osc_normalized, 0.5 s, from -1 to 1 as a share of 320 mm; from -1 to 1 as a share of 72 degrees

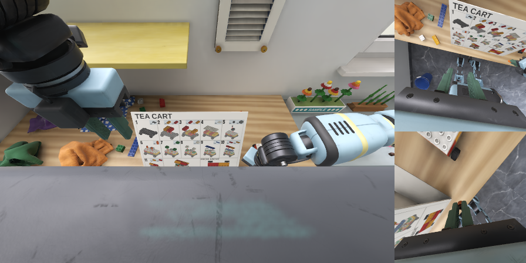R 270 -214 90, -1 1 -100, -67 -74 0, 8. L 259 162 402, 0 0 -100, 0 -100 0, 35. Base. Head 0 57. Camera 119 0 621, 54 0 -84, 0 -100 0

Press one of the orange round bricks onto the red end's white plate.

[0.243, -0.303, 0.045, -0.001, 0.003, -0.197, 0.99, 0.000, 0.000, 0.000, 0.000, 0.000, 0.000, 0.37, 0.000, 0.000, 0.000, 0.000, 0.000]
